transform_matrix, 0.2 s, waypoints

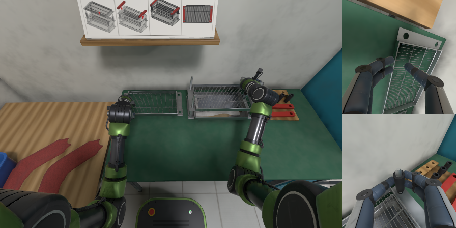R 715 -438 942, 72 -52 -46, -57 -82 2, 15, tips 0 -16 145, 12 16 146, -12 17 146. L 585 213 853, 37 5 -93, 91 14 38, 22, tips 0 20 146, 12 -18 147, -12 -19 146. Base. Head 0 55. Camera 106 -1 1509, 57 0 -82, 0 -100 0
right matrix: 0.384 -0.575 0.722 0.715 -0.247 -0.818 -0.520 -0.438 0.890 0.021 -0.456 0.942; gripper: 0.015; thumb: 0.000 -0.016 0.145; index: 0.012 0.016 0.146; middle: -0.012 0.017 0.146
left matrix: -0.154 0.914 0.375 0.585 0.988 0.144 0.054 0.213 -0.005 0.379 -0.925 0.853; gripper: 0.022; thumb: 0.000 0.020 0.146; index: 0.012 -0.018 0.147; middle: -0.012 -0.019 0.146
base: 0.000 0.000 0.000
head: -0.001 0.959

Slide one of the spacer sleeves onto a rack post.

right matrix: 0.384 -0.575 0.722 0.715 -0.247 -0.818 -0.520 -0.438 0.890 0.021 -0.456 0.935; gripper: 0.000; thumb: 0.000 -0.008 0.143; index: 0.012 0.009 0.144; middle: -0.012 0.008 0.143
